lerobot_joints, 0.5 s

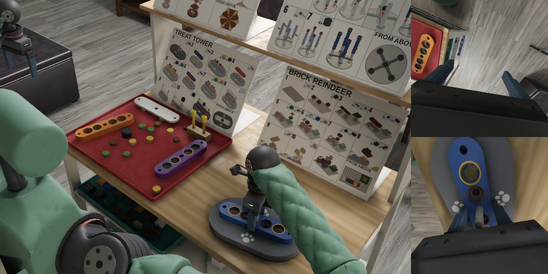R joints 132 86 -122 140 -80 94 -38, 465 -403 51, -1 0 -100, 100 3 -1, 54. L joints 122 87 -92 119 107 -115 35, 517 551 227, 0 0 -100, 0 100 0, 110. Torso joints 454. Camera -339 -710 989, 68 40 -61, 52 -86 1
{"right_j1.pos": 132.2, "right_j2.pos": 86.0, "right_j3.pos": -121.9, "right_j4.pos": 139.7, "right_j5.pos": -80.4, "right_j6.pos": 94.5, "right_j7.pos": -38.2, "right_grip.pos": 49, "left_j1.pos": 122.2, "left_j2.pos": 87.1, "left_j3.pos": -92.3, "left_j4.pos": 118.7, "left_j5.pos": 106.7, "left_j6.pos": -115.0, "left_j7.pos": 35.3, "left_grip.pos": 100, "t1.pos": 454.3}

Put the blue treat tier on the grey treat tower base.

{"right_j1.pos": 130.6, "right_j2.pos": 86.0, "right_j3.pos": -120.3, "right_j4.pos": 139.7, "right_j5.pos": -80.5, "right_j6.pos": 94.6, "right_j7.pos": -38.2, "right_grip.pos": 63, "left_j1.pos": 122.2, "left_j2.pos": 87.1, "left_j3.pos": -92.4, "left_j4.pos": 118.7, "left_j5.pos": 106.6, "left_j6.pos": -114.9, "left_j7.pos": 35.3, "left_grip.pos": 100, "t1.pos": 454.5}
